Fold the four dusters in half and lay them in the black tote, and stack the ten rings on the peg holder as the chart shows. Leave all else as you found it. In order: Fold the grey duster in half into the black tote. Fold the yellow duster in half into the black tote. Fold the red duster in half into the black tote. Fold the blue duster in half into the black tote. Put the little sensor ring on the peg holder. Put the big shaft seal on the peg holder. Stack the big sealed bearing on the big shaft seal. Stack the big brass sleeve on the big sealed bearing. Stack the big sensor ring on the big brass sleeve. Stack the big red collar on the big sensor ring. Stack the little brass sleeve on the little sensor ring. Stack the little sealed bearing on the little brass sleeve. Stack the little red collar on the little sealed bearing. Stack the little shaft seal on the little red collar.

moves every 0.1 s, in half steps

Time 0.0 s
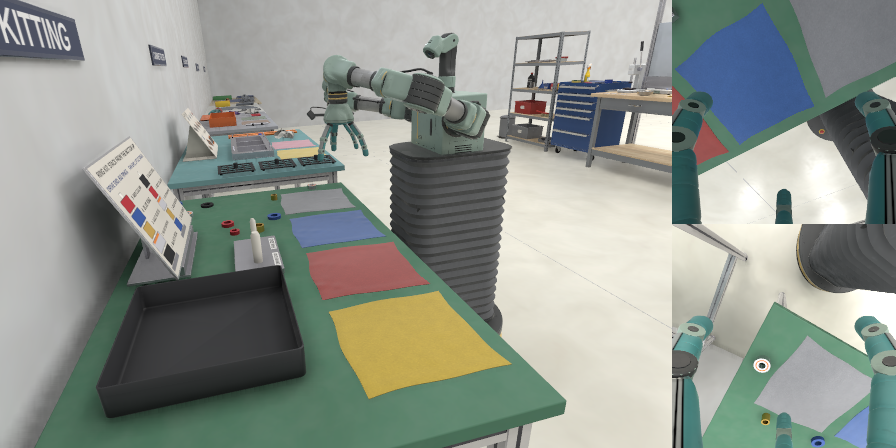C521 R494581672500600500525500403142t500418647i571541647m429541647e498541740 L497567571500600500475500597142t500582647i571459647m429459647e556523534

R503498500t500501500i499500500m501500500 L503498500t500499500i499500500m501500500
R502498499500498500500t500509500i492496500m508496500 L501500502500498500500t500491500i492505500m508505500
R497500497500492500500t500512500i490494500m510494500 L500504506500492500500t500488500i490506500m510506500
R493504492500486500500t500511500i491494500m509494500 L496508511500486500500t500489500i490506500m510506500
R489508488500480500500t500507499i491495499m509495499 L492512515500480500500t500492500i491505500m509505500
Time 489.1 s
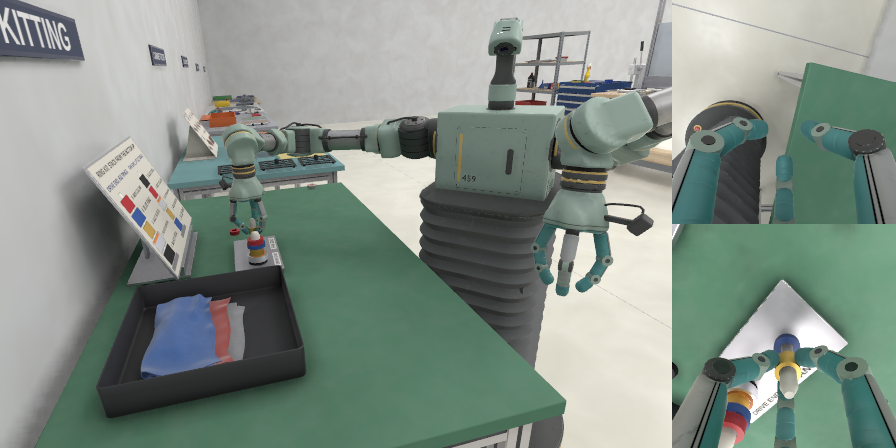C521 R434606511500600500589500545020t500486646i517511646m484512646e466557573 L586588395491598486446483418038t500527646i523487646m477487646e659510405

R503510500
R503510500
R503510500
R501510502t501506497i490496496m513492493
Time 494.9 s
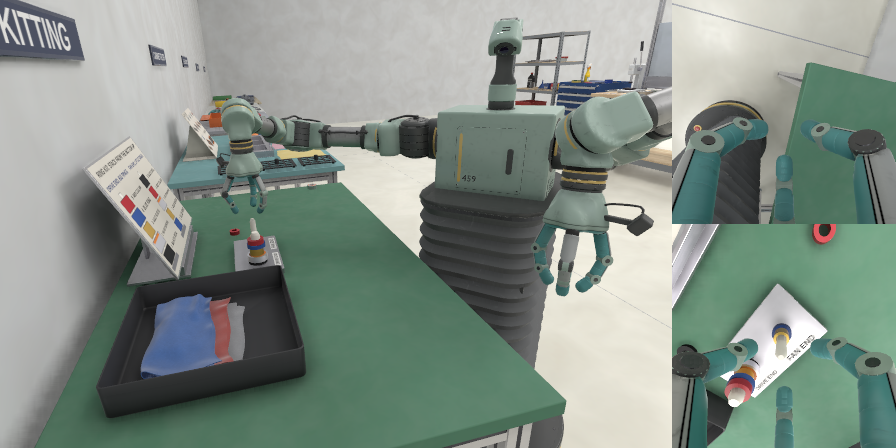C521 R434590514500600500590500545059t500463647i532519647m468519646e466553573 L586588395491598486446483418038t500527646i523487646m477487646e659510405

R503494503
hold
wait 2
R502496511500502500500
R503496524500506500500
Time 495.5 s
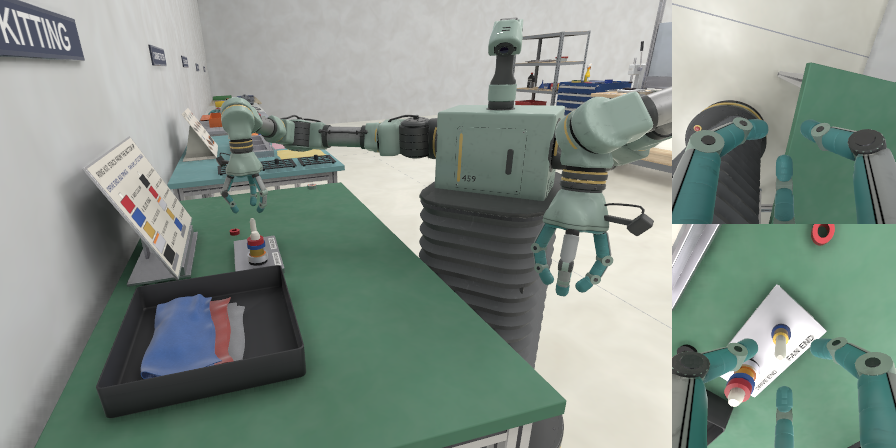C521 R434590514500600500590500544059t500463647i532519647m468519646e466553573 L586588394491599486446483418038t500527646i523487646m477487646e659510405

R501494541500510500500
R500494555498512501500
R499494572498516501500
R500494585500518500500
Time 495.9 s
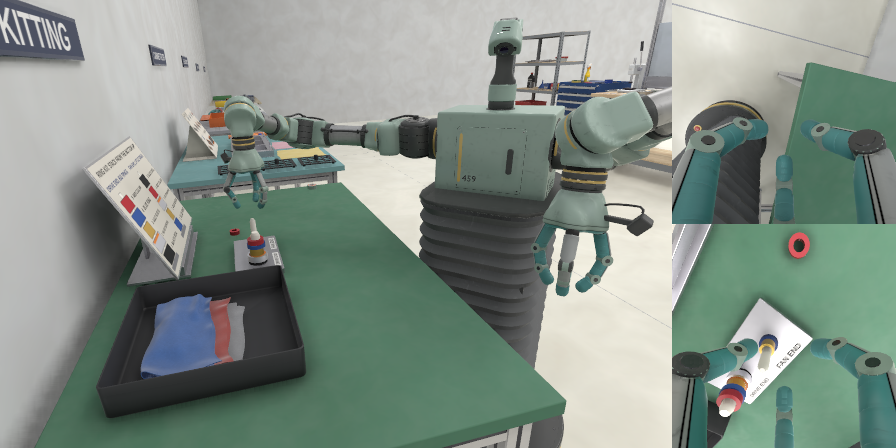C521 R433589524500600500593500537059t500463647i532519647m468519646e469552581 L586588395491599486446483418038t500527646i523487646m477487646e659510405

R499492591500520500500
R501492592500522500500
R498494592500522500500
R498494592500522500500
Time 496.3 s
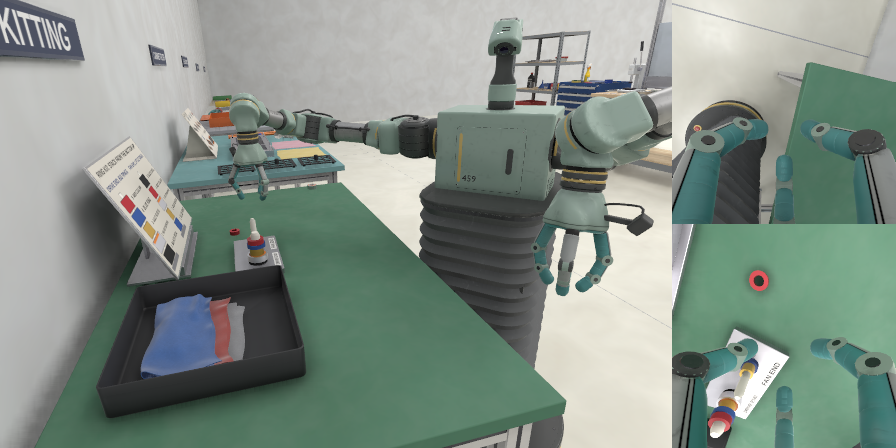C521 R433589541500600500597500524059t500463647i532519647m468519646e476551593 L586588395490598486446483418038t500527646i523487646m477487646e659510405

R502494594500520500500
R505494594500522500500
R509496596500522500500
R510498597500524500500e542500548
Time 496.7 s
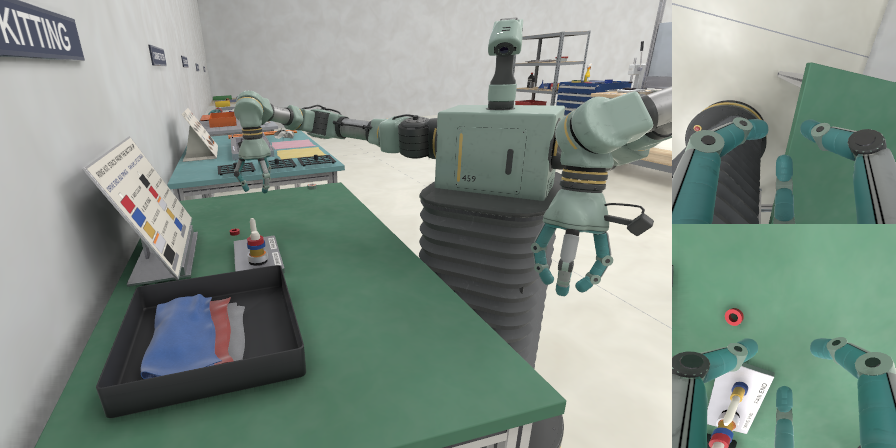C521 R433588558500600499599500511059t500463647i532519647m468519646e484549604 L586588395490598486446483418038t500527646i523487646m477487646e659510405

R516500600500524500500e544500547
R517502599500524500500e545502546
R520502599500524500500e551502546
R522502598500526500500
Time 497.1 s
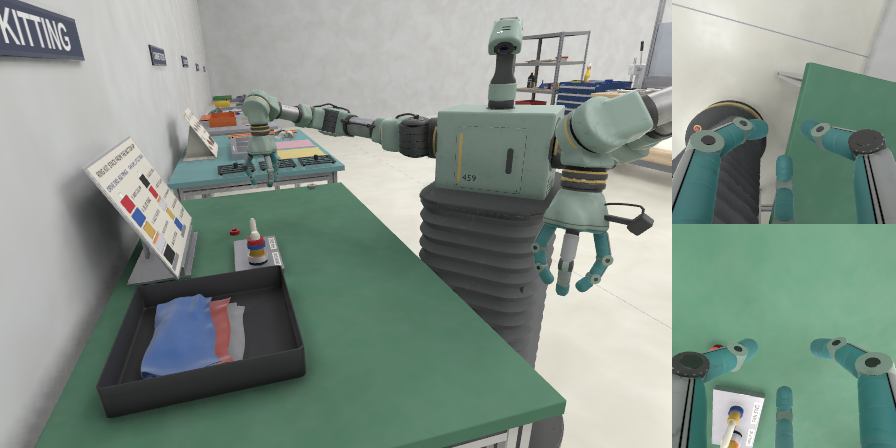C521 R435589577500600499600500495059t500463647i532519647m468519646e493549613 L586588395490598485446483418038t500527646i523487646m477487646e659510405

R523502599501526502500
R521500601503526500500
R521500601502524499500
R520500599500524500500e542500527
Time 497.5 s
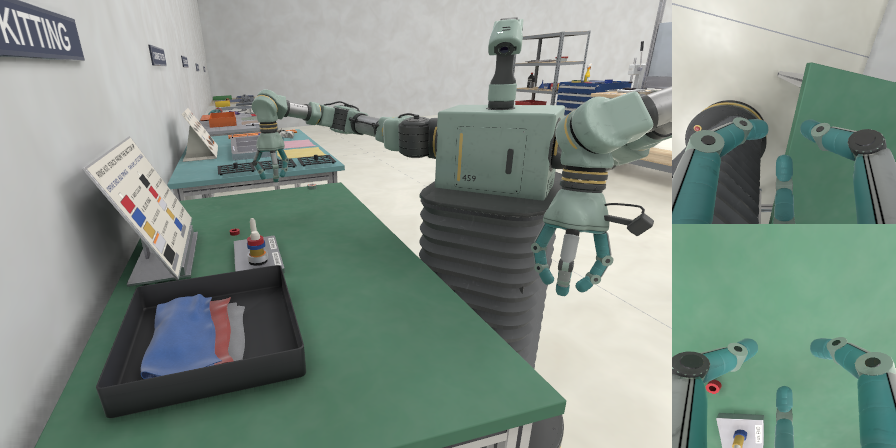C521 R439590596500600500598500478059t500463647i532519647m468519646e503548620 L586588395490598486446483418038t500527646i523487646m477487646e659510405

R523502597500524500500e537506524
R525504595500526500500
R529506594500524500500
R532508591501524502500
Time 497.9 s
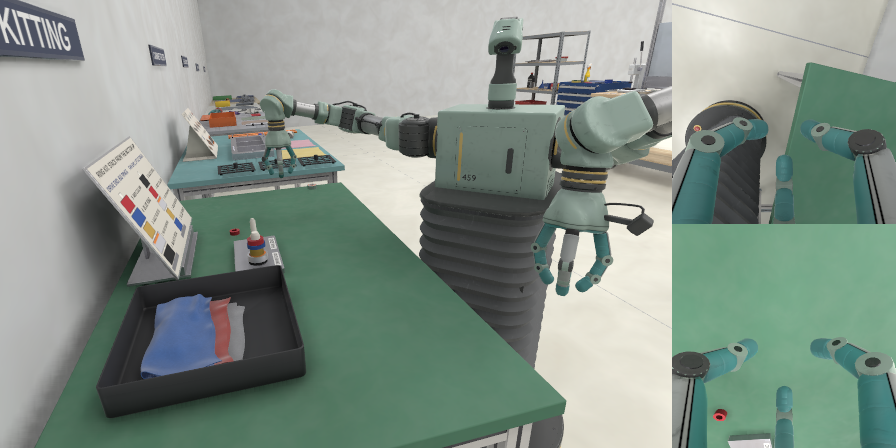C521 R443591613500600499593500463059t500463647i532519647m468519646e511549625 L586588395490598486446483418038t500527646i523487646m477487646e659510405

R537510588501524502500
R537512585501524502500
R538514583500524500500e534512515
R538514583500524500500e530510513
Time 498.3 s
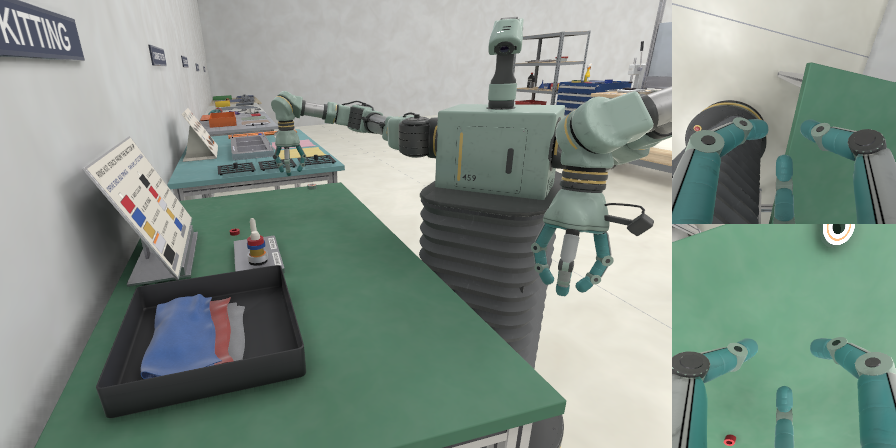C521 R449594630499600499586500449059t500463647i532519647m468519646e519550628 L586588395490598486446483418038t500527646i523487646m477487646e659510405

R540514585500524500500e529512512
R540510585502522499500e529506509
R537514579502522499500
R533514572500520500500
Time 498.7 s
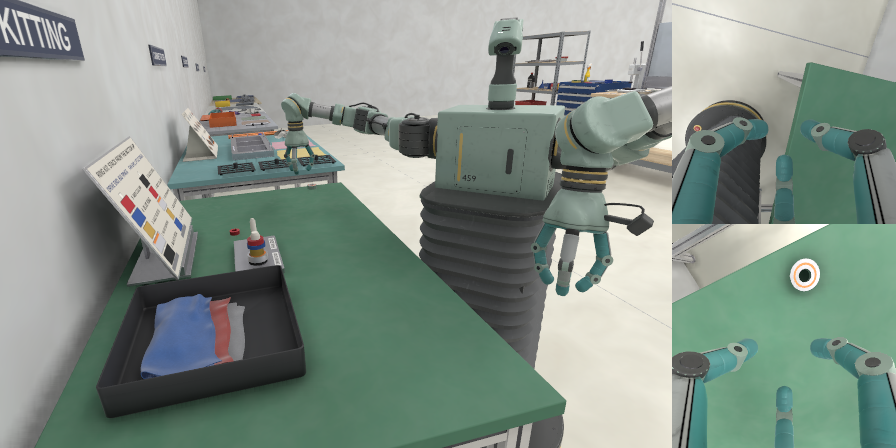C521 R456597645500600499578500437059t500463647i532519647m468519646e524551630 L586588395490598486446483418038t500527646i523487646m477487646e659510405

R532516565501518502500
R530516556501514502500
R528516550503512500500
R524518543500510500500
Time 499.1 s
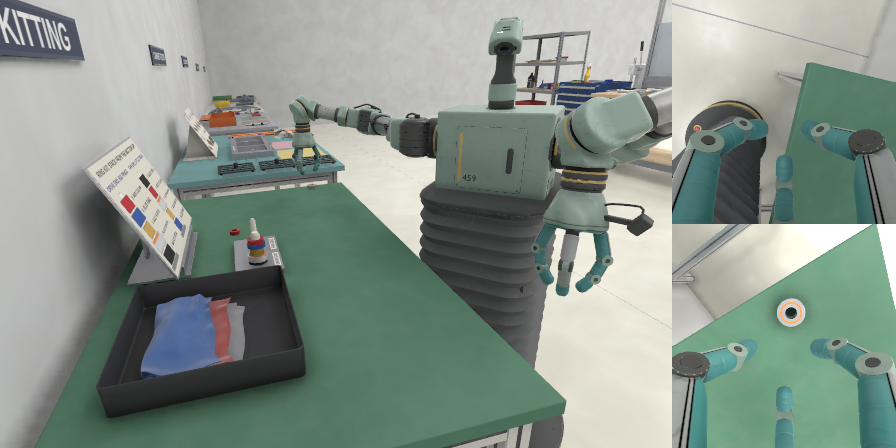C521 R462600656500600500571500429059t500463647i532519647m468519646e527553631 L586588395490598486446483418038t500527646i523487646m477487646e659510405

R520518535500508500500
R519520528500506500500
R515522524500504500500
R514522519500504500500
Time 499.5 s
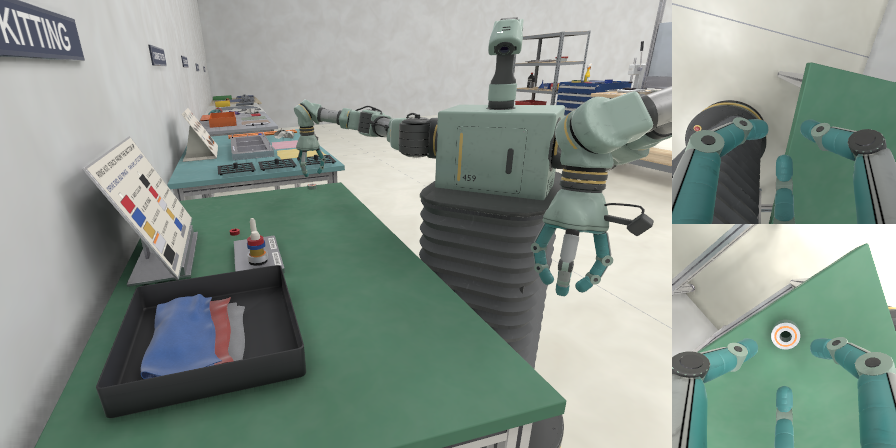C521 R465605662500600500567500426059t500463647i532519647m468519646e527555632 L586588395491598486446483418038t500527646i523487646m477487646e659510405

R511518512
R507516508
R504512505
R504508502e502514499
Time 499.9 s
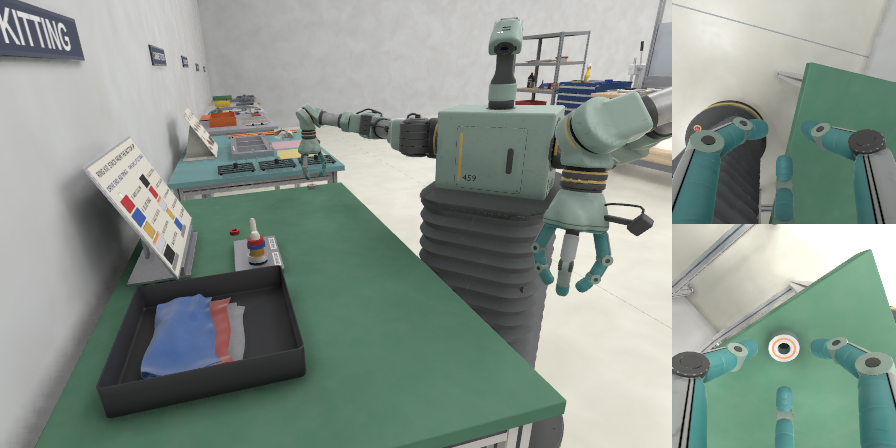C521 R466608664500600499567500425059t500463647i532519647m468519646e528557632 L586588395491598486446483418038t500527646i523487646m477487646e659510405

R503502500e499514498
Re502506499
hold
hold
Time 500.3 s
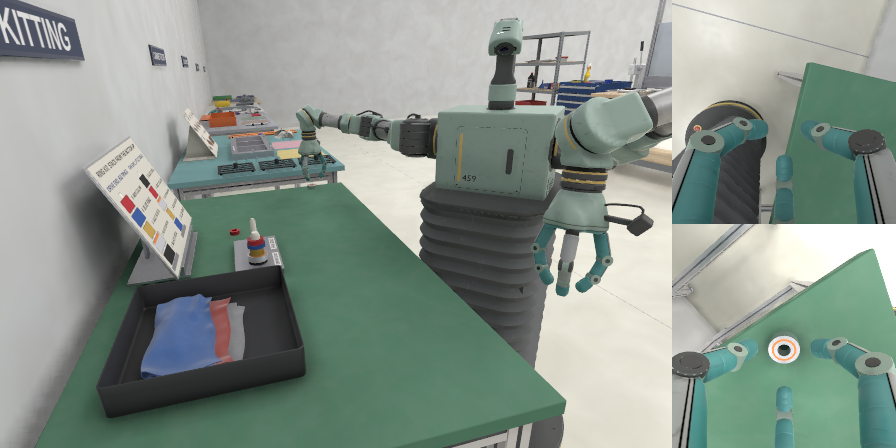C521 R466609664500600500567500425059t500463647i532519647m468519646e528558632 L586588395491599486446483418038t500527646i523487646m477487646e659511405

hold
R503500500
R503504500
R501508502
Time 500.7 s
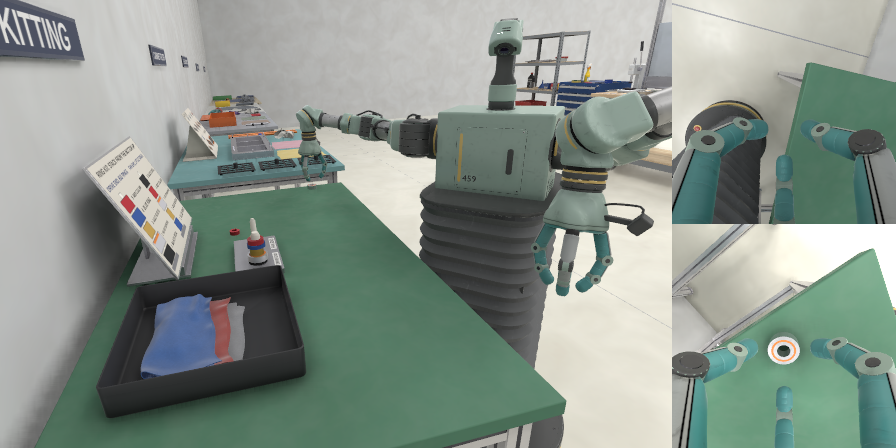C521 R466610664500600500567500425059t500463647i532519647m468519646e528558632 L586588395490598486446483418038t500527646i523487646m477487646e659511405

R501510502
R500514500
R502516499
R502518499
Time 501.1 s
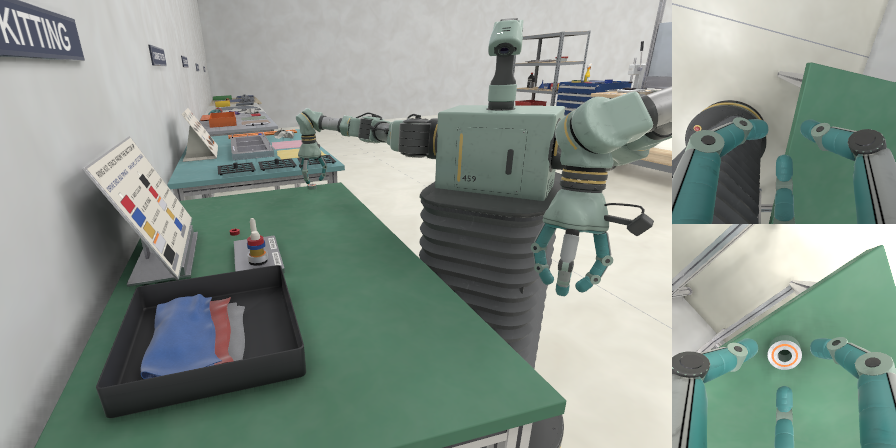C521 R466613664500600499567500425059t500463647i532519647m468519646e528560631 L586588395491598486446483418038t500527646i523487646m477487646e659511405

R503518500e504506499
R503518500e504506499
R503514500
R501512502
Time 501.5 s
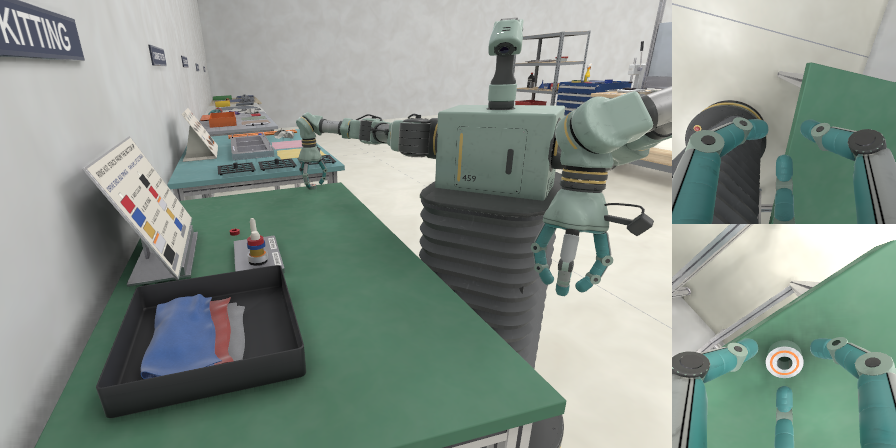C521 R466616664500600500567500425059t500463647i532519647m468519646e528562631 L586588395491598486446483418038t500527646i523487646m477487646e659510405

R501510502
R502508499
R503506500
R503504500503500500500
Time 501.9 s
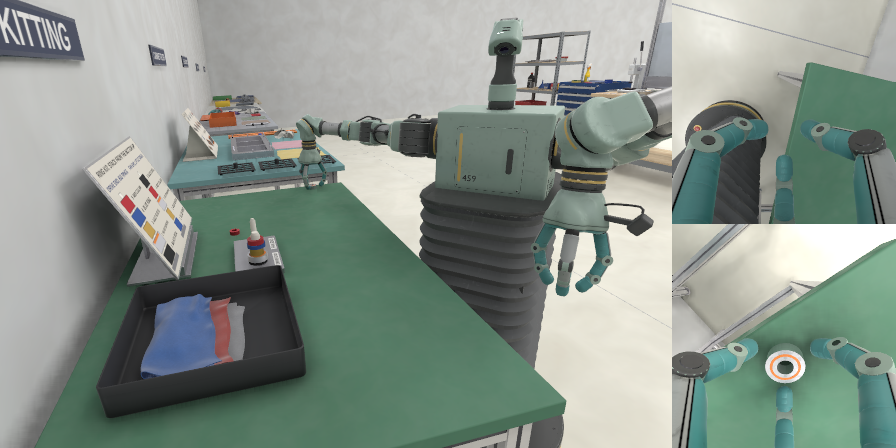C521 R465618664500600500567500425059t500463647i532519647m468519646e528563631 L586588395491598486446483418038t500527646i523487646m477487646e659510405

hold
R503500500
R504500502
hold
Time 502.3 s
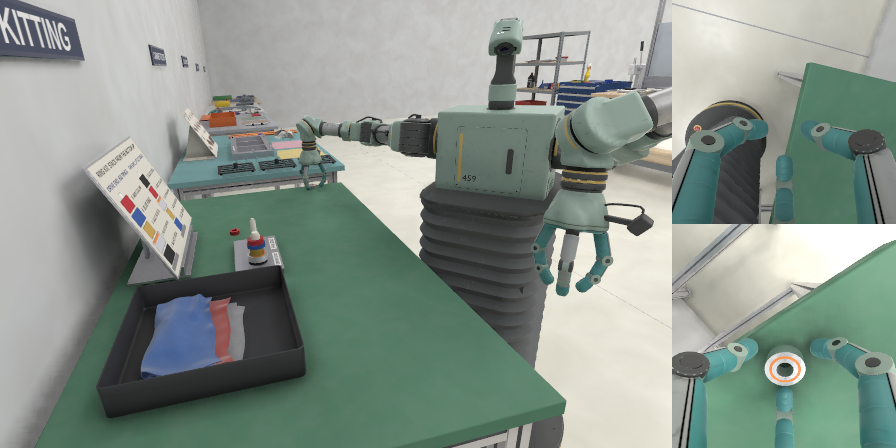C521 R465619664500600501567501425059t500463647i532519647m468519646e528563631 L586588395491598486446483418038t500527646i523487646m477487646e659510405

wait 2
Rt500505500i496498500m503498500
Ri496497500m504497500
Rt500505500i496497500
Rt500505500i496497500m504497500
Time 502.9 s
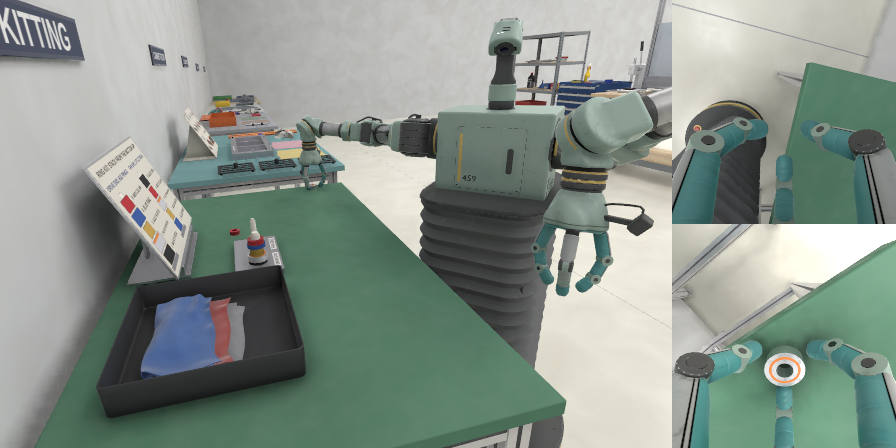C521 R466619664500600501567501425050t500468647i529516647m471517646e528563631 L586588395491598486446483418038t500527646i523487646m477487646e659510405

Rt500505500i495498500m504498500
Rt500505500i495498500m504498500
Rt500505500i495498500m504498500
Rt500505500i496497500m504498500
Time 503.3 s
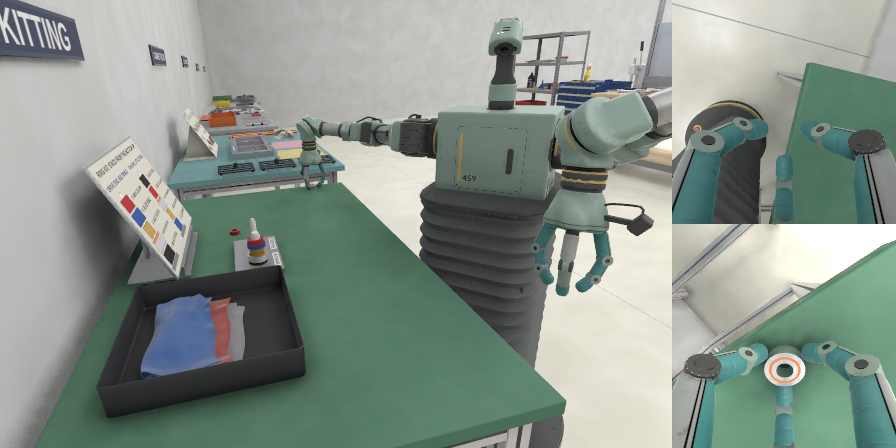C521 R466619664500600501567501425039t500474647i523514647m475515647e528563631 L586588395491598486446483418038t500527646i523487646m477487646e659510405

Rt500505500i496497500m499500500
Rt500501500i499499500m501499500
Rt500505497i494497497m507496497
Rt500508496i490494495m512493495
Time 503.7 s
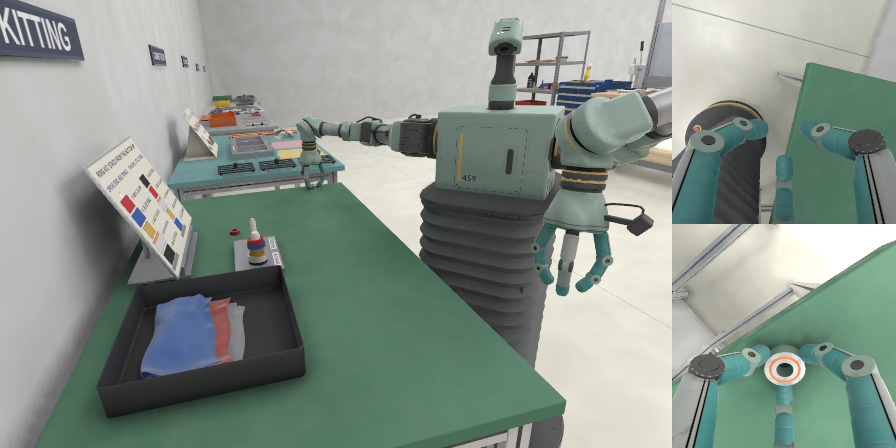C521 R466619664500600501567501425035t500476646i521513647m476514646e528563631 L586588395491598486446483418038t500527646i523487646m477487646e659510405

Rm511494496
hold
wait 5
R503494500
R503492500
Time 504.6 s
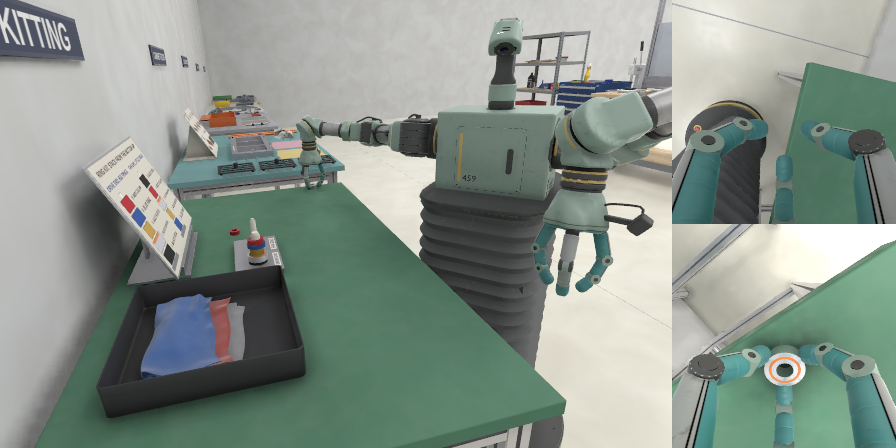C521 R466619664500600501567501425034t500477646i521512646m476514646e528563631 L586588395491598486446483418038t500527646i523487646m477487646e659510405

R503490500
R501486502
R501484502
R502480499
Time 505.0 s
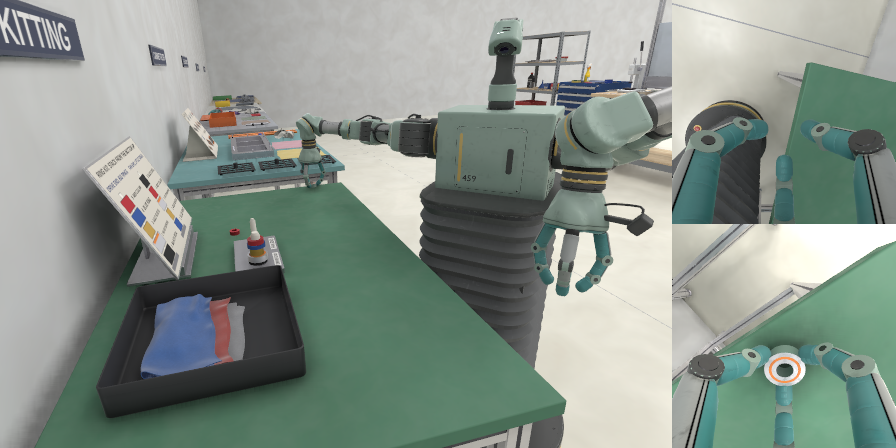C521 R465617664500600501567501425034t500477646i521512646m476514646e528562631 L586588395491598486446483418038t500527646i523487646m477487646e659510405

R502480499
R503478500t500508497i489494496m511494496
R503480500t500509497i488494495m513493495
R503484500t500510496i486493494m514492494
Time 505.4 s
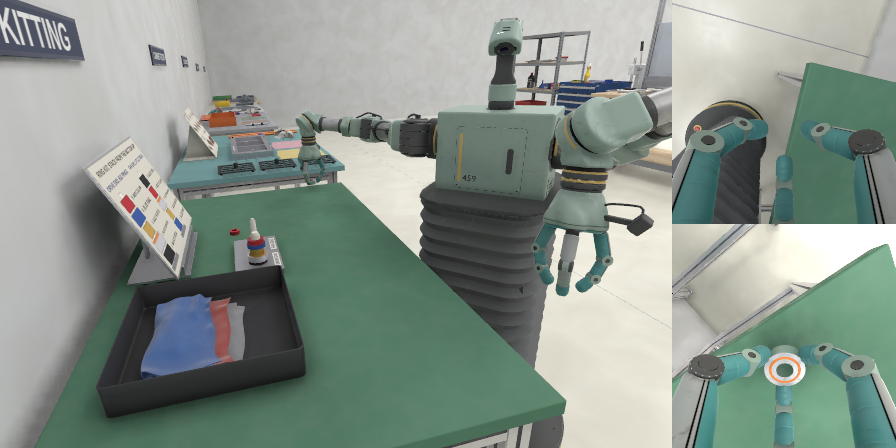C521 R465614663500600501567501425034t500477646i521513646m476514646e528560632 L586588395491598486446483418038t500527646i523487646m477487646e659510405

R503488500
hold
hold
hold
R499492496
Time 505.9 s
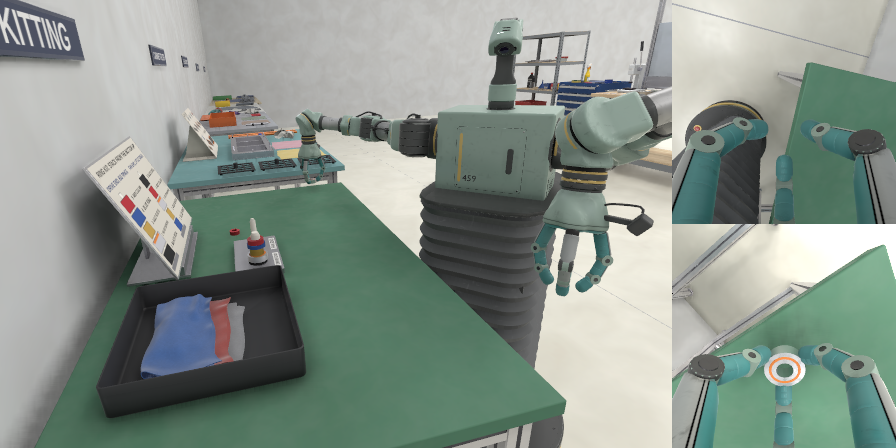C521 R465613664500600501567501425033t500477646i521513646m476513646e528559632 L586588395491598486446483418038t500527646i523487646m477487646e659510405

R496486490500498500500
R493478480498494501500
R489474472498492501500
R484466463497490500500
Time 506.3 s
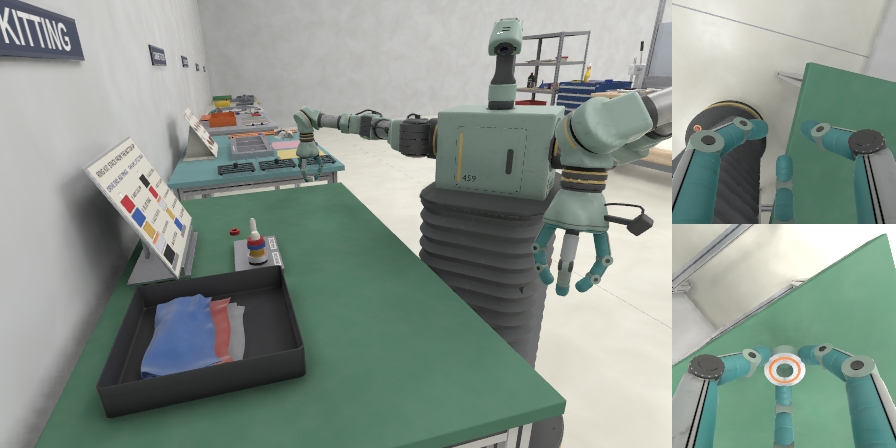C521 R463609660500600500569500428033t500477646i521513646m476513646e528557632 L586588395491598486446483418038t500527646i523487646m477487646e659510405

R480462459499488498500
R478460450500486500500
R475462444500486500500e486486496
R475466437498484501500
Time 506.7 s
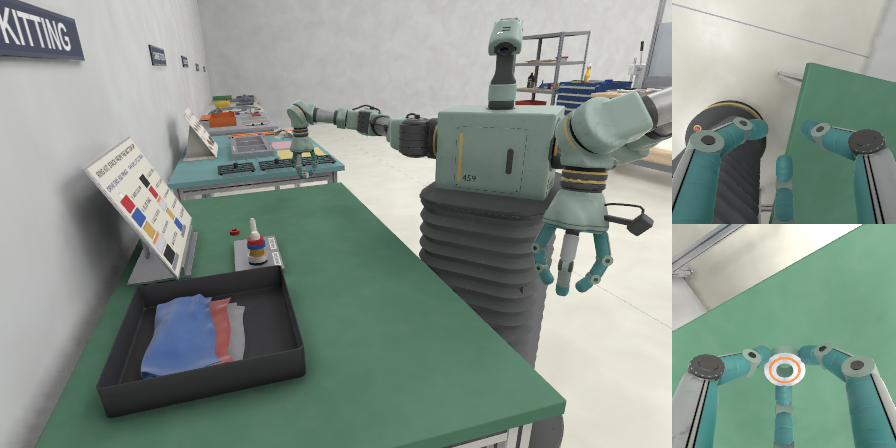C521 R459603650500600500575500434033t500477646i521513646m476513646e526553631 L586588395491598486446483418038t500527646i523487646m477487646e659510405

R474468430498482501500
R473472423500480500500
R472474419500478500500
R470478414499478498500
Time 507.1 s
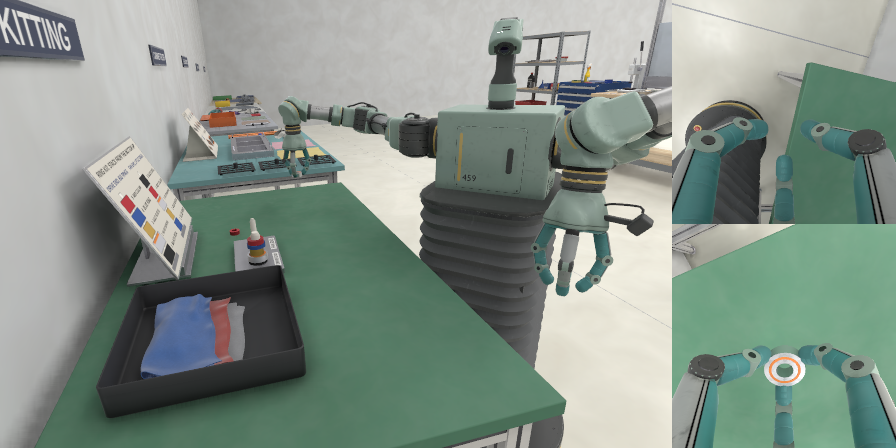C521 R453598636500600500583500445033t500477646i521513646m476513646e523551630 L586588395491598486446483418038t500527646i523487646m477487646e659510405

R470478414497478500500e464496486
R470476414498478501500e460498485
R472476416500478500500
R472474413500478500500i487492494m515493494
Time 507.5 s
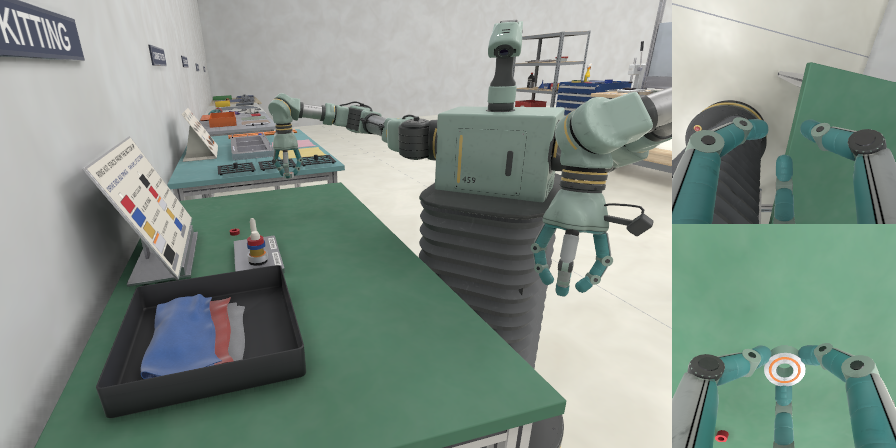C521 R447594619500600500590500457033t500477646i521513646m476513646e516550628 L586588395491599486446483418038t500527646i523487646m477487646e659511405

R472478413500478500500
R473478412498476501500
R475480410498476501500e455496476
R478482408498476501500e452500473
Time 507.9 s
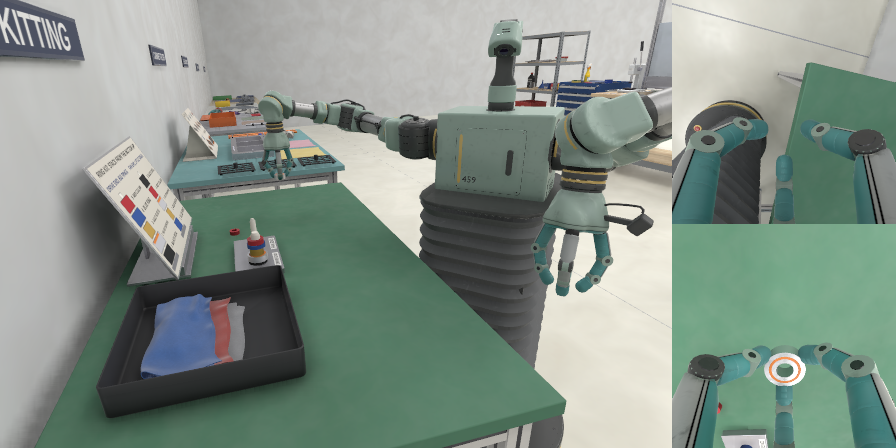C521 R441591603500600500596500471033t500477646i521512646m477514646e508547623 L586588395491599486446483418038t500527646i523487646m477487646e659511405

R481484405500476500500e450502470
R484486403500474500500
R486486398500474500500
R489490399499474498500
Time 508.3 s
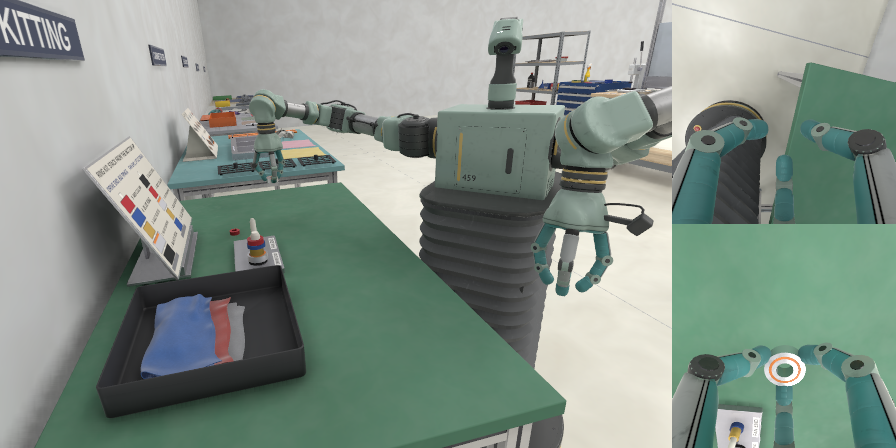C521 R438589584500600500599500488033t500477646i521512646m477514646e499547618 L586588395491598486446483418038t500527646i523487646m477487646e659510405

R490488397499474498500
R489488399498472501500
R487488397498472501500e443506446
R487488397498474501500e440512441
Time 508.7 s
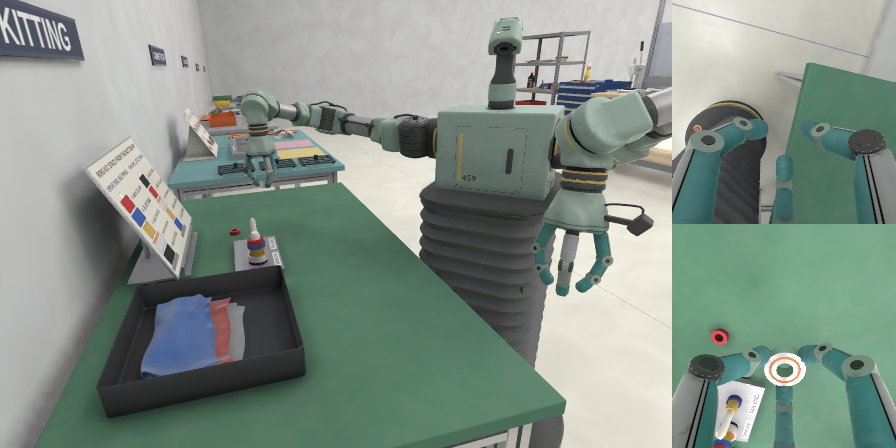C521 R435588565500600500600500505033t500477646i521512646m477514646e489547609 L586588395491598486446483418038t500527646i523487646m477487646e659510405

R489488399500474500500
R491488402500474500500
R494492405500476500500
R498494409498478501500
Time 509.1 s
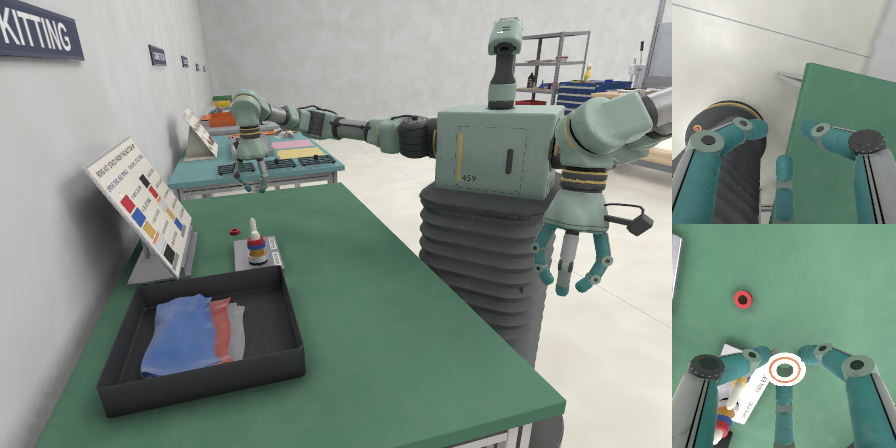C521 R433586546501600500598499521033t500477646i521512646m477514646e479548597 L586588394491599486446483418038t500527646i523487646m477487646e659510405

R499494413498478501500
R503494418498480501500
R505496421500482500500
R508498424500482500500
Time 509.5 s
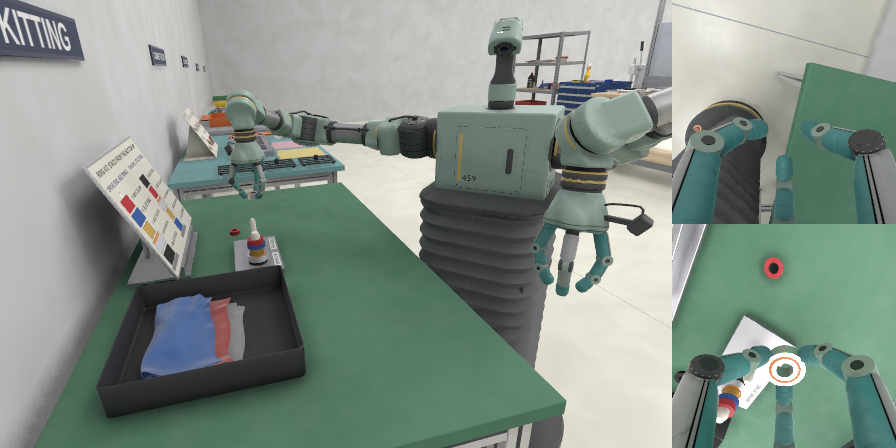C521 R433586531501600500594500534033t500477646i521512646m477514646e472551586 L586588395491598486446483418038t500527646i523487646m477487646e659510405

R508498424500482500500
R508500430500484500500
R507500438500488500500e479500449 Le496504498
R506502449498492501500e486494459
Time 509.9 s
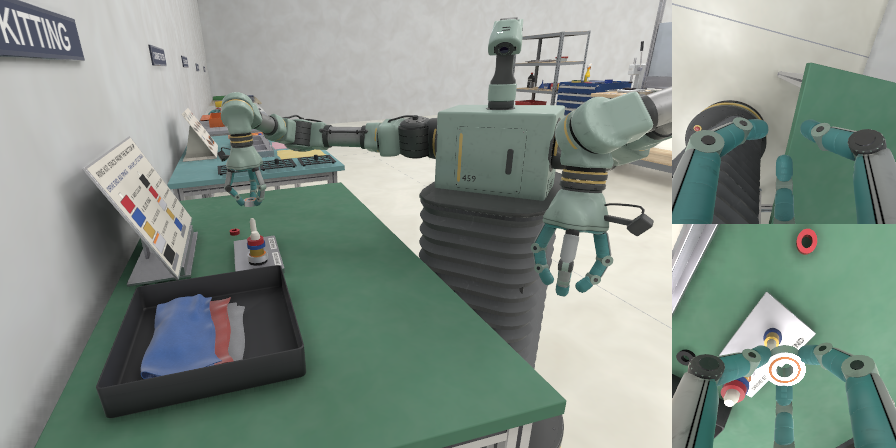C521 R434587518501600500591499542033t500477646i521512646m477514646e467553576 L585588394491598486446483418038t500527646i523487646m477487646e659510405

R507504459498494501500e491494468
R508506472e493500477
R505506482500498500500e496500483
R504504489e498500489
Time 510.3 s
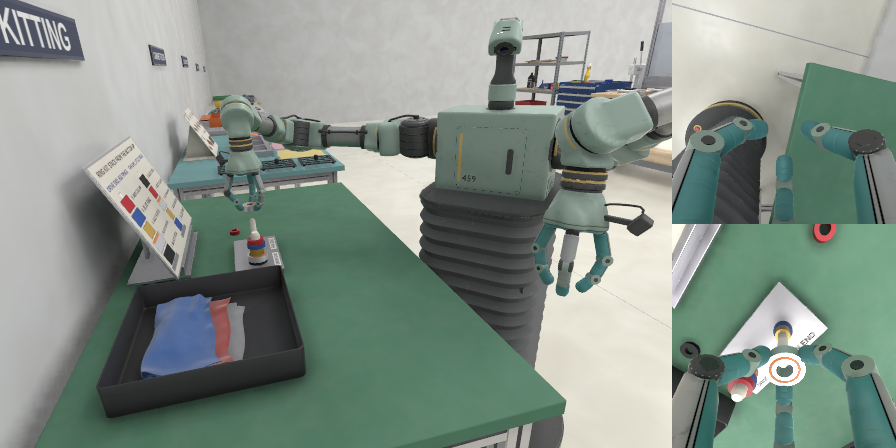C521 R434589513501600500590500545033t500477646i521512646m477514646e466553572 L586588395491598486446483418038t500527646i523487646m477487646e659510405

R503502492
hold
hold
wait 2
R504498502
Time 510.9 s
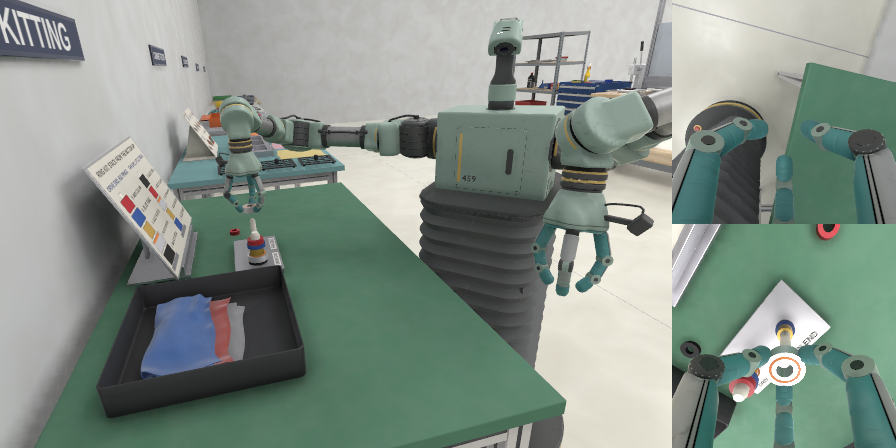C521 R434589512501600500590500545033t500477646i521512646m477514646e466552571 L586588395491598486446483418038t500527646i523487646m477487646e659510405

R504500502
R504502502
R503504500
R503506500
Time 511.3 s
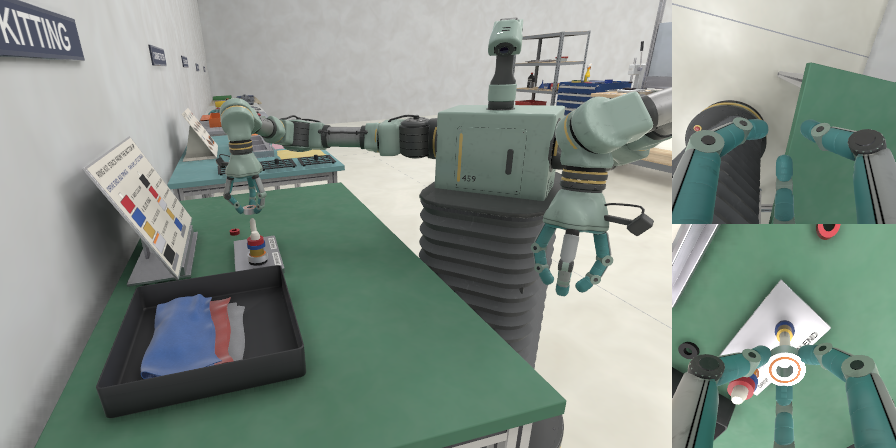C521 R434590512501600500590500545033t500477646i521512646m477514646e466553571 L586588395491598486446483418038t500527646i523487646m477487646e659510405

R503508500
R504508502
R504508502
R503508500
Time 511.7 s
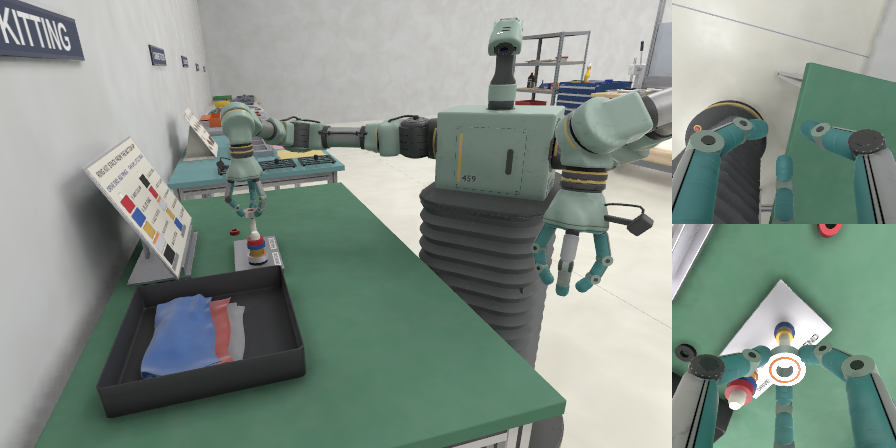C521 R434593512501600500590500545033t500477646i521512646m477514646e466554572 L586588395491598486446483418038t500527646i523487646m477487646e659510405

R503508500
R503508500i486493493m514492494
R504508502500498503500
R504508502
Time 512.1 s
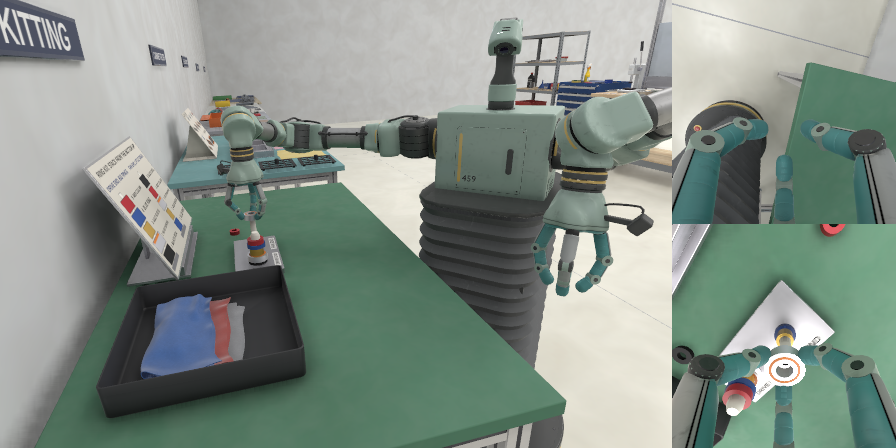C521 R434595512500600500589500545033t500477646i520513646m476513646e466554572 L586588394491599486446483418038t500527646i523487646m477487646e659510405

R504508502
R503506500
R503506500
R503506500
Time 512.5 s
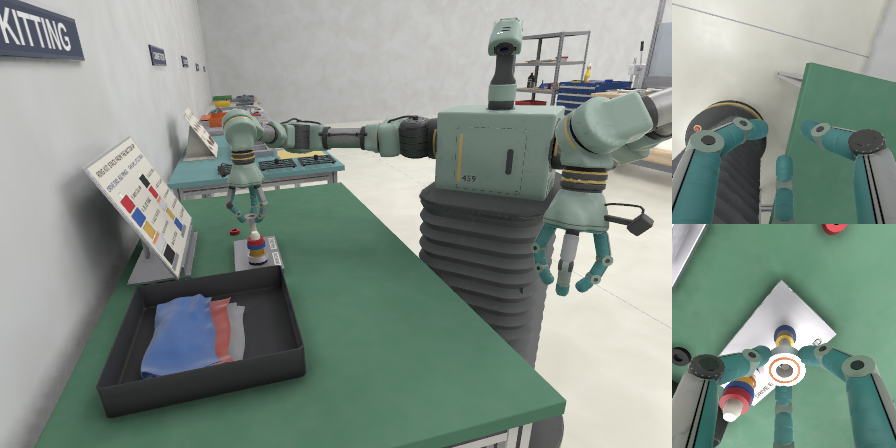C521 R434597512500600500589500545033t500477646i520513646m476513646e466555573 L586588395491598486446483418038t500527646i523487646m477487646e659510405

R501508502
R501508502
R501508502
R503508500
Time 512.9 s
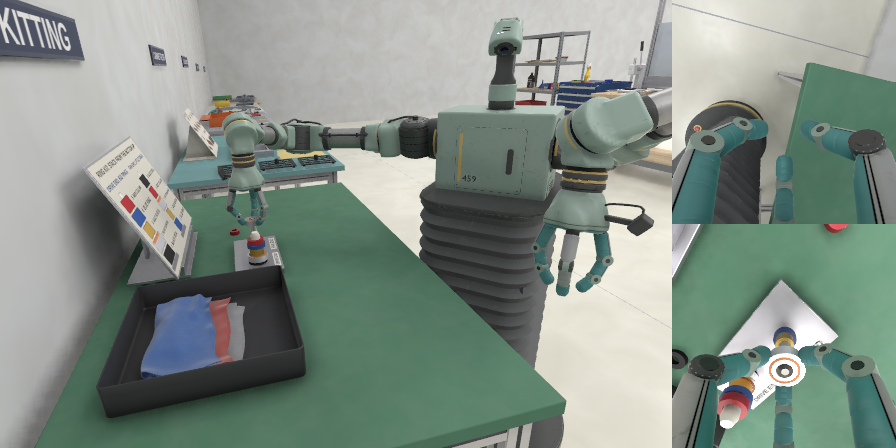C521 R434599512500600500589500545033t500477646i520513646m476513646e466555573 L586588395490598486446483418038t500527646i523487646m477487646e659510405

R503510500
R501510502
R501510502i487493495
R501508502
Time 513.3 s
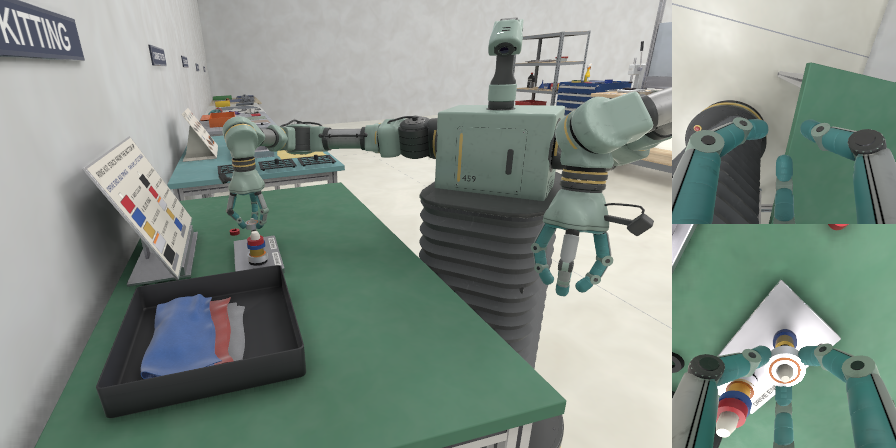C521 R434601512500600500589500545033t500477646i520513646m476513646e466556574 L586588395491598486446483418038t500527646i523487646m477487646e659510405

R503510500
R503510500
R503510500
R501508502
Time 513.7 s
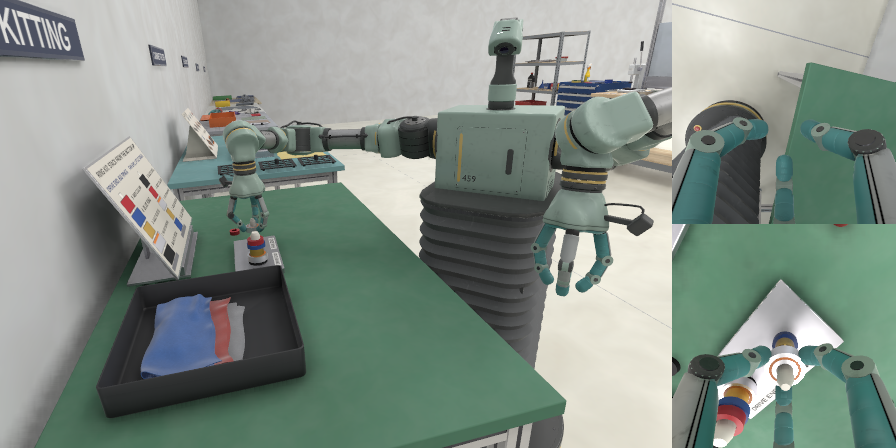C521 R434604512500600500589500545033t500477646i520513646m476513646e467557574 L586588395491598486446483418038t500527646i523487646m477487646e659510405

R501508502500500500500t499509497i487492494m515493494
R501508502
R503508500
R503508500
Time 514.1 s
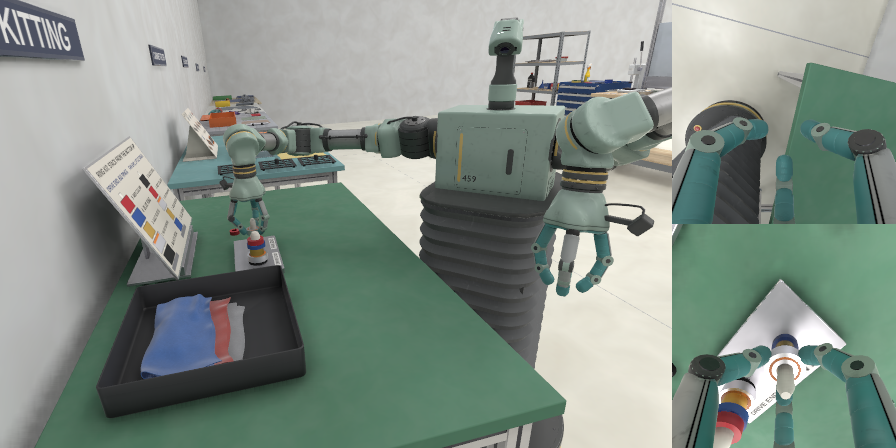C521 R434606512500600500589500545033t500477646i521513646m476514646e467557574 L586588394490598486446483418038t500527646i523487646m477487646e659510405

R501506502
R501506502
R501504502
R503504500
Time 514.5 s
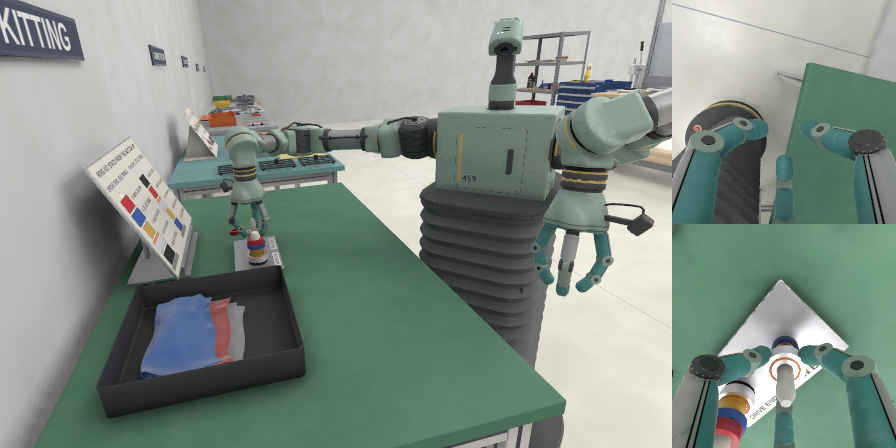C521 R434608512500600500589500545033t500477646i521513646m476514646e467557574 L586588394490598486446483418038t500527646i523487646m477487646e659510405

R501502502
hold
R501502502
hold
R501496502
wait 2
